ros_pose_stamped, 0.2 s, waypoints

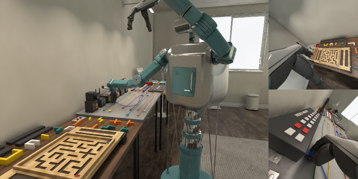R 288 -723 15, 11 -10 -99, -83 -56 -3, 11, tips 14 34 123, 21 62 125, 4 58 124. L 559 99 574, 0 0 -100, -100 0 0, 96, tips 15 12 123, 21 -106 124, 4 -106 125. Base. Camera 1066 794 436, -55 -81 -18, -83 56 0
right_pose: {position: {x: 0.2884, y: -0.7227, z: 0.0152}, orientation: {x: 0.880, y: -0.469, z: 0.073, w: 0.020}}
right_gripper: {position: 0.0109}
right_thumb: {thumb_x: 0.0144, thumb_y: 0.0342, thumb_z: 0.1234}
right_index: {index_x: 0.0206, index_y: 0.0620, index_z: 0.1254}
right_middle: {middle_x: 0.0040, middle_y: 0.0582, middle_z: 0.1239}
left_pose: {position: {x: 0.5586, y: 0.0994, z: 0.5739}, orientation: {x: 0.707, y: -0.707, z: 0.000, w: 0.001}}
left_gripper: {position: 0.0960}
left_thumb: {thumb_x: 0.0152, thumb_y: 0.0120, thumb_z: 0.1231}
left_index: {index_x: 0.0212, index_y: -0.1057, index_z: 0.1242}
left_middle: {middle_x: 0.0041, middle_y: -0.1062, middle_z: 0.1253}
base: {forward: 0.0000, left: 0.0000, turn_left: 0.000}

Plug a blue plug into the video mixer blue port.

right_pose: {position: {x: 0.2873, y: -0.7207, z: 0.0182}, orientation: {x: 0.880, y: -0.469, z: 0.071, w: 0.017}}
right_gripper: {position: 0.0004}
right_thumb: {thumb_x: 0.0179, thumb_y: 0.0545, thumb_z: 0.1158}
right_index: {index_x: 0.0200, index_y: 0.0470, index_z: 0.1201}
right_middle: {middle_x: 0.0042, middle_y: 0.0552, middle_z: 0.1227}
left_pose: {position: {x: 0.5588, y: 0.0990, z: 0.5738}, orientation: {x: 0.707, y: -0.707, z: 0.000, w: 0.001}}
